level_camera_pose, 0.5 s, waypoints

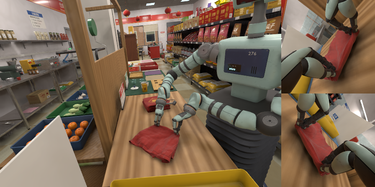R 55 469 658, -21 95 -23, -36 -29 -89, 0, tips 12 30 105, 17 42 105, 3 42 105. L 142 468 577, -21 95 -23, 89 29 36, 0, tips 13 -33 106, 19 -42 106, 2 -39 106. Base. Camera 1333, -4 37 93, 99 10 0
R514617414479595477464471411000t500500500i500500500m500500500 L535617394479595477589529536000t500500500i500500500m500500500 B500500500

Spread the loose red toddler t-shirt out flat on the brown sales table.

R516621417479595478464471411000t503525490i499486493m501493496 L538621397479595477589528536000t503474489i497515493m502508495
